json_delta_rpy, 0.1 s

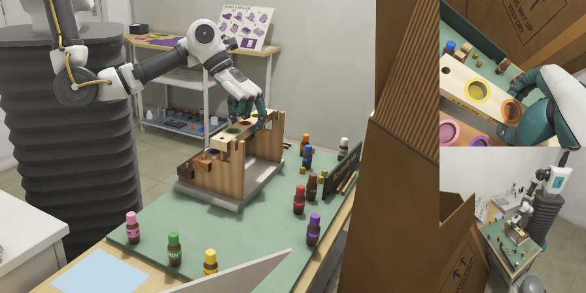R 418 -386 171, 2 0 -100, 70 -71 2, 39, tips 15 19 124, 23 73 126, 6 73 126, -10 43 56, -22 41 51. Base. Camera 175 -1184 513, 20 88 -43, 98 -22 0

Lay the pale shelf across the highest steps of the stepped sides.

{"arm": {"position": {"x": -0.2, "y": -0.4, "z": -3.1}, "grip": 0.25}}
